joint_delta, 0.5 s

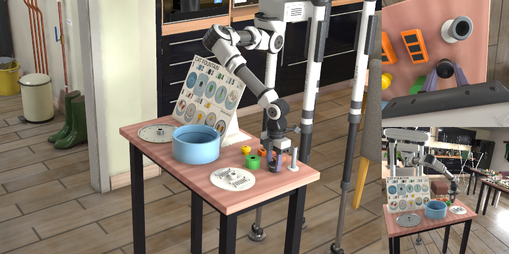R joints -19 105 -121 102 -80 57 -76, 471 438 822, -1 0 -100, -17 99 0, 37. Torso joints 682. Base. Camera 1495 1881 1763, -39 -82 -41, -91 42 1

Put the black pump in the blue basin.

R609544581556530560447492 B500500500
